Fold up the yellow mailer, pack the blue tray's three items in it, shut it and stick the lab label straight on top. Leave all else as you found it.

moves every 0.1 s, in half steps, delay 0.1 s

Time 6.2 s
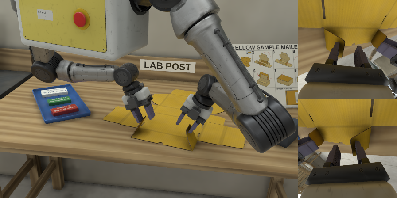C524 R531637497457588517583547468042e565587409 L502637508543589483583454469042e405597540

R486550506498500492500 L518550494502500508500e528506488
R492550502498500492500 L506550498502500508500e520504492
R496534500 L500534500e508502496
hold
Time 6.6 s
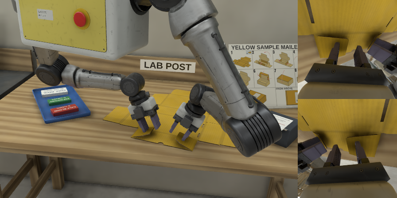C524 R529646498460591516585542468041e561590411 L506646507539591484585458468042e409598538

hold
hold
R512480494494500490500 L488480504504500510500
R528458490490500478473 L474460510510500522472
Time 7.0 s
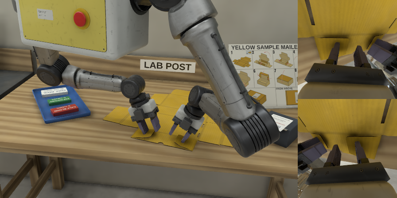C524 R529645497463592514586540467042e561590411 L505645507537592485586460467042e410598538

R548460484486500462500 L456460518514500536500
R560482478484500454500 L442480524518500546500
R562504476482500456500 L436502524518500546500
R554516478486500464500 L442516522514500538467e510490514
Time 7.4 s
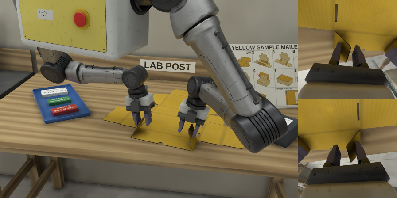C524 R540641493490599504593511464034e566587413 L494641511510599496593489465023e413596542

R536514486492500478465 L464514514508500524500
hold
R502500500498500498500 L498500500
hold
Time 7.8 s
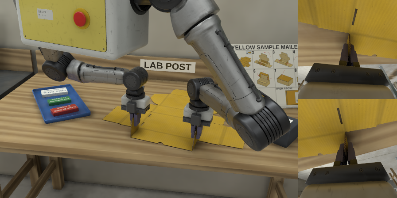C524 R545642492500600500593500464003e567587413 L490642513500600500593500464003e414595543

hold
hold
R502500504500496500500 L498498498500496500500
R504498512500490500500 L498498498500492500500
R506498526500484500500 L496498498500486500500
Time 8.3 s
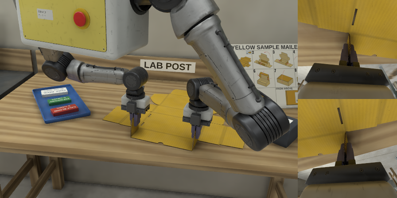C524 R545642492500600500594500466002e567587415 L489642513500600499594500466002e413595542

R508498538500478500500 L496498498502480500500
R508500546500476500500 L496500498502476500500
R508500544500476500500 L498500498500476500500
R506500536500482500500 L498500500500482500500
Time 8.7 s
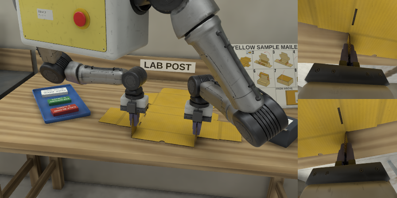C524 R546642500500600500598500480002e569588423 L489642512500600500598500480002e412597539

R504500524500488500539 L500500500500488500539
R500500512500494500500
hold
hold
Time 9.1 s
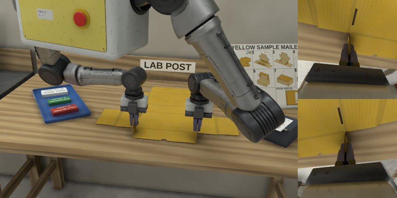C524 R547642504500600500599500487003e569588426 L489642512500600499599500487003e411597538

R500500500
hold
hold
hold
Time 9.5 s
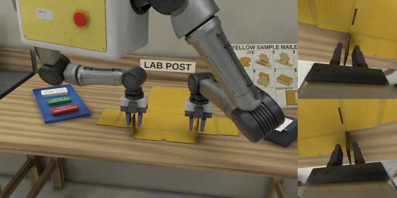C524 R547642504500600500599500487039e569588426 L489642512500600500599500487039e411597538

R500494500 L500494500
R500468500 L500466500
R504440506 L498440506
R516438534 L496438534e496482532
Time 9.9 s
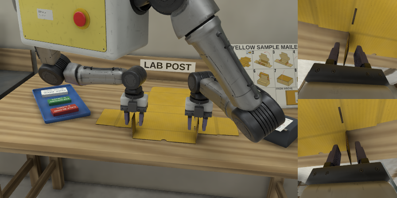C524 R547638504500600500599500487041e571587426 L488638512500600499599500487041e412597539

R528456564500500502500 L492456570500498498500e482474548
R536484596500500504500 L486484604500500496500
R542504612500500504500 L482506620500500496500
R546514616500500504500 L482516624500500496500
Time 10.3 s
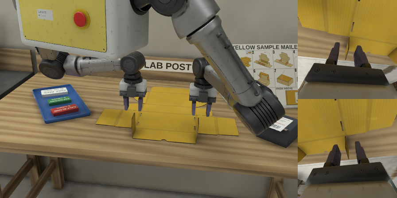C524 R553631519498600500599502487041e572588441 L487631527502600499599498487041e406591549

R550516616500500504500 L482518624500500496500
R550516616502500504500 L484516626500500496500
R548516616502500504500 L482516624500500496500e472464538
R542516606502500504500 L484514612500500496500e480466532
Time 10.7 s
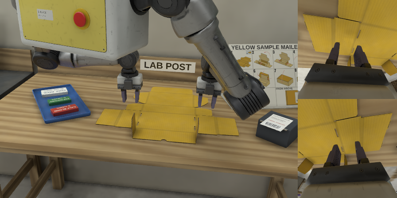C524 R563634542495600500599505487041e569587463 L483634553504600499599495487041e399584557

R536512588 L486512594500500496500e486474524
R522508550 L494508554
L498504518
R500504498
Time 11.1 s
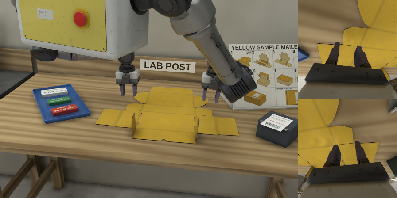C524 R569636558493600501599507487041e567584475 L480636569507600499599493487041e397581560

hold
hold
hold
R502530500 L502528500
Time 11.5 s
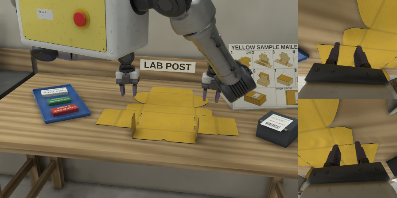C524 R568636557493600501599507487041e567584475 L480636569507600499599493487041e397581560

R502556500 L502556500
R502566500 L502564498
R502556502 L500554498
R502542502 L502540500
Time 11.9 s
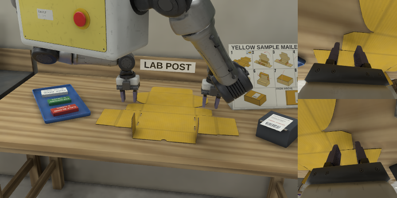C524 R569646557493600501599507487041e564585477 L481646569506600499599493487041e399584557

R500528502 L502528502
R492514502 L508516500
R484506502 L514506498
R480502502 L518502496
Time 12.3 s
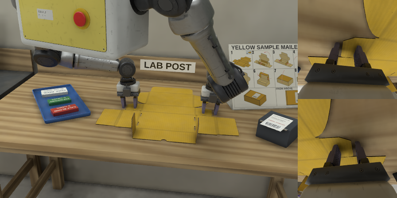C524 R568651558494600501599506487042e562586478 L482651569506600499599494487043e401585556

R478502502 L522502496
hold
R488498500 L512498496
R484482502 L514480496
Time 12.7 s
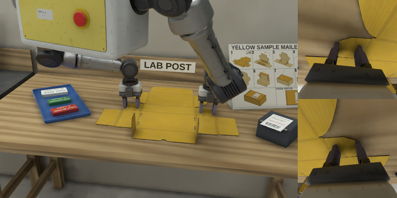C524 R567651558495600501599505487044e562586478 L483651569505600499599495487044e403585556

R480462502500498504500 L520460496500500494500
R474448506502498510507 L528444496498500490500
R464448506502498516500 L536444496498500484500e502488514
R454452506504498520500 L546448494498500480500
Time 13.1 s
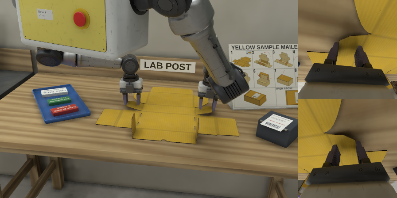C524 R565643558493600501599507487045e564586477 L485644568507600499599493488046e402583558

R446460506504498524500 L552456492496500476506
R438470508504498530500 L562464492496500470500
R432480508504498534500 L566476490496500464500
R428492508506500540500 L568492490496500460500
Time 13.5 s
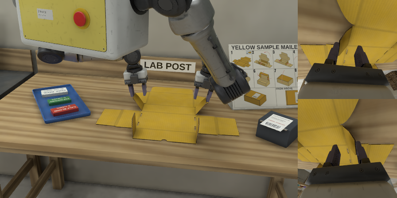C524 R556633559479598503597522487043e562586476 L495633567522598497597478488043e404583558

R426506508506500544500 L562508490494500458500
R430524506504500538500 L554524492496500466500
R438540506504498524500 L544538494498500478500
R454542504502500508500 L540538494500500492500
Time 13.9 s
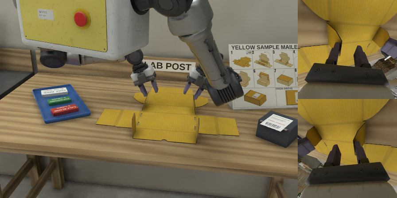C524 R543635561455589505588545488042e556590477 L507635566544590494589455489042e407588554

R472542504500500496500 L534542496500500502500
R484550502500500492500 L520548498500500508500
R488550502500500494500 L506550500502500508500
R496534500500500496500 L498534500
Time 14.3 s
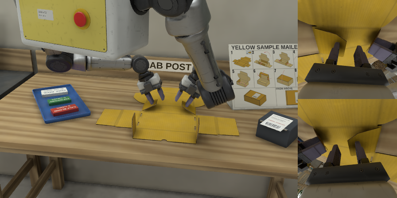C524 R537644562457590506589544489042e552592478 L513644565543590494589457489042e414589551

L500514498
hold
hold
R510482498498500492500 L492480500500500506500e496490516
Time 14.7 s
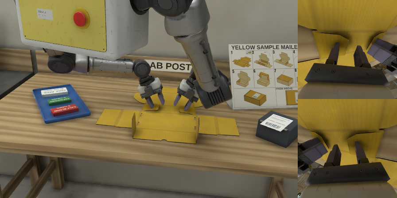C524 R537646562458591505590542489041e552592478 L513646565542591495590458489042e415590551

R520458496498500484500 L482456500502500516500e494480526
R536440490498500472500 L464440500504500528500e492474532
R552440478496500464500 L446440494504500536500e490474532
R568444458494500464500 L424444478504500536500e472478526
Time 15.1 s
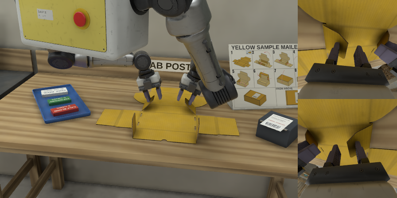C524 R544636559475597504596526488042e558590476 L506636564526597497596474488042e413585557

R578454444496500472500 L410452464504500530500e450484518
R586478434498500482500 L398476456502500520500
R590502432498500490500 L392500456500500512500
R592516432498500494500 L388516458500500508500
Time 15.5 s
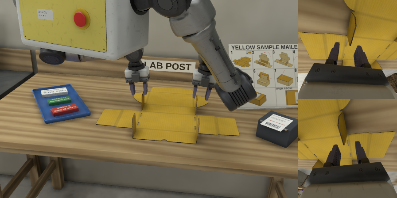C524 R561631547490599502599511487042e568587465 L487631557511599499599489488042e400583558

R592518434498500496500 L390518460500500506500
R594518434498500496500 L392518460500500506500
R590518436500500494500 L396518460
R580518442 L406516464500500504500
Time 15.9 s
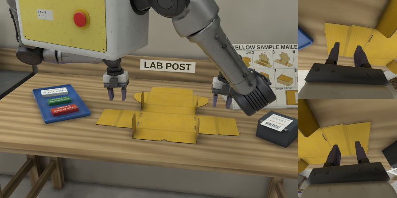C524 R580634534493600501599507487042e576584452 L465634549507600499599493487042e380582553

R566514452500500496500 L422514470500500504500
R540508472 L456508484e464484494
R516502492
L500498502
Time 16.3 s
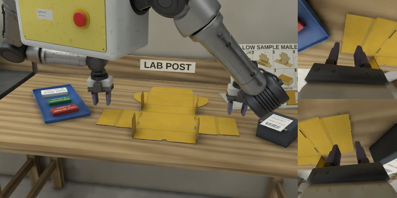C524 R589636527494600501599506487042e579581446 L454636544506600500599494487042e371579551

L500500500
hold
hold
R500524500 L500524500
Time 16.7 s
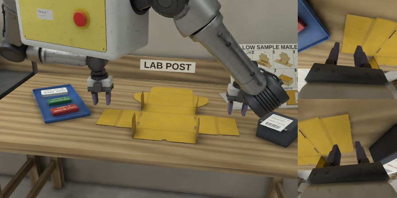C524 R589636527495600501599505487042e579581446 L454636544506600499599494487042e371579551

R500546498 L500548498500500502500
R498560496498500500500 L500562496
R498556496 L500558496
R500542500 L500544500
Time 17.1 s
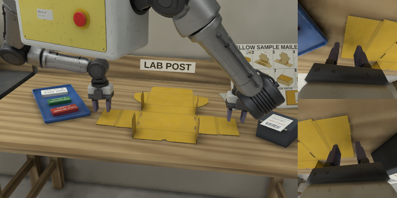C524 R589647527495600500599505487042e576584448 L454647544505600499599495487042e373582548

R498528500 L500528500
R494518502 L506516500
R488512502 L512512498
R484506502 L518506498
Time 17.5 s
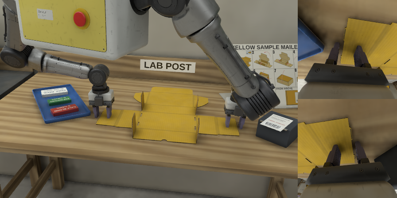C524 R588651527495600500599505487042e575585449 L455651544505600499599495487041e374584547

R480504502 L522504496
R484504500 L518504496
R488500500 L512502498
R486484500 L512484496498500498500
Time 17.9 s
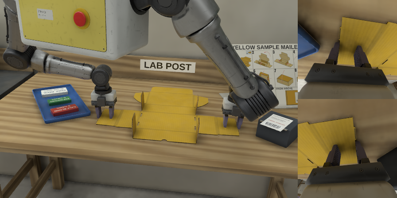C524 R586651527495600501599505487044e574586449 L457651544504600500599496488043e376585547

R484464502500498504500 L516464496498500496500
R478450504502498508500 L524450496498500492500e502490516
R468448506502500514500 L532446498498500486500
R458452506502500518506 L540448496498500482500
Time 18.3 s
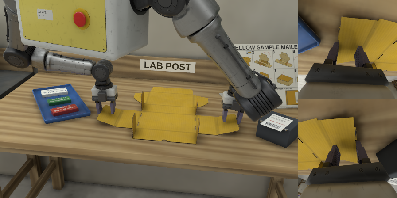C524 R584642527493600501599507487046e576584447 L459643543507600499599493488046e376583549

R452458506502498522500 L546454494498500480505
R444466508502498524500 L554462494498500476500
R438474508504498528500 L560470492496502472500
R432482508504498532500 L566480492496502466500
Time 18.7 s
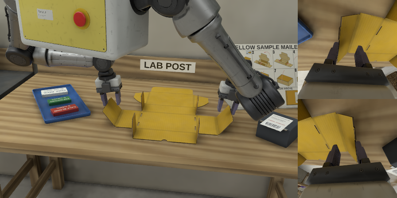C524 R576633529481598502597520487043e576584446 L468633542519598497598481488044e378583550

R432492508504498536507 L566492492496502464500
R436508508504498530500 L558510492496502470500
R448524506502498516493 L544526494498500484493
R484538502498498486500 L506540500502500516500
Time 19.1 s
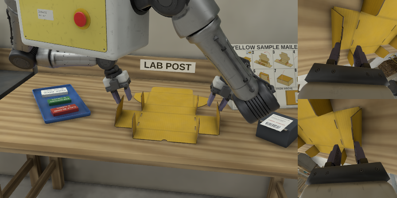C524 R565632530464593505593536488031e573587447 L480632541536593496592464488033e381586548

R520544496494500458493 L470542504504500544493e542504514
R546530494494500446500 L456528508506500552500
R548522496494500452493 L456522508506500548493
R530512496496500470500 L468514504504500532500
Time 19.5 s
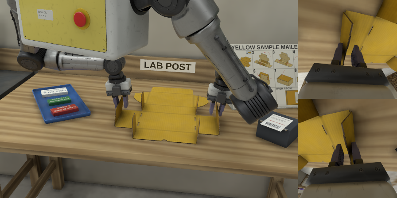C524 R571639529495600501599505487018e573587447 L472639542506600499599494488020e389587550

R510506498498500488493 L486504500502500514493
hold
R500500500500500500496 L502500500500500500495
L500500500
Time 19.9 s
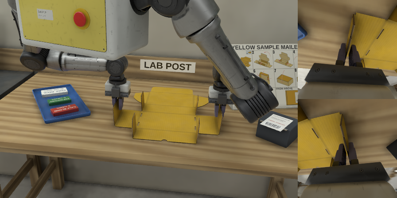C524 R573640529500600500599500487005e574586448 L471640542499600500599501488006e390587551

R500500500500500500497 L500500500500500500497
hold
R498498500 L502498500
R492480500 L506480500
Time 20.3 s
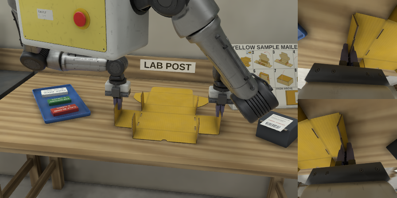C524 R573639529501600500599499487002e574586448 L471640542499600500599501488002e390587551

R486460500 L512458498500500498497
R478446502 L522446498500500498500
R472446504 L528444498
R464448506 L536448496
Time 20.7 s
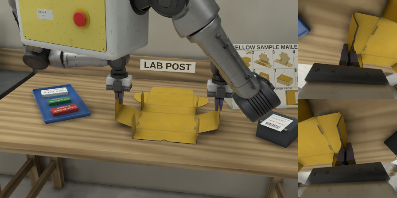C524 R570630529502600500599498487002e575585448 L473630542498600500599502487002e393586553

R458454508 L542452496
R450462508 L550460494e550498512
R446468508 L554466494
R442476506 L556476492
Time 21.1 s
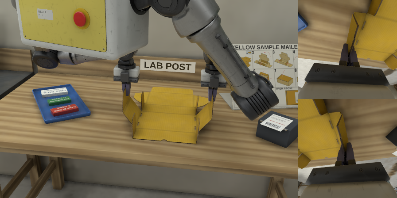C524 R561621530502600500599498487002e574586451 L482622541498600500599502488002e403586555

R444484506 L554484492
R462494504 L536492494
L516498498
hold
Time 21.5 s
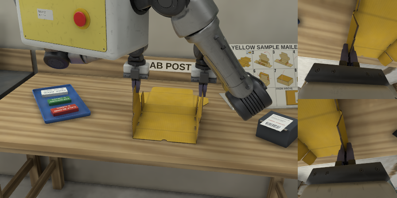C524 R554619531501600500599499487002e571588453 L490619540499600500599501487002e411586555

R500502500 L498502500
R516508498 L482506502
R536512494 L462512504
R544520494 L450520506
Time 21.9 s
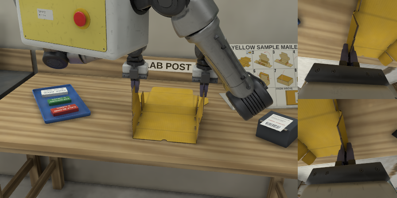C524 R558620531501600500599499487002e573587452 L486620540500600500599500487002e407586555

R546524494 L450524506
R544530494 L454530506
R538530494 L460530504
R522520496 L476520502
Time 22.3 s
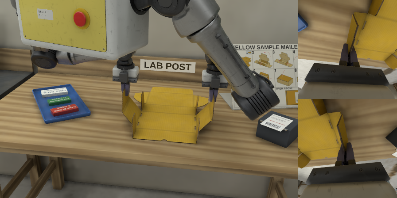C524 R566625530500600500599500487002e575585449 L477625541500600500599500488002e397586554

R510508498 L490508500
hold
R502500500
R500500500500500500532 L498500502500500500533
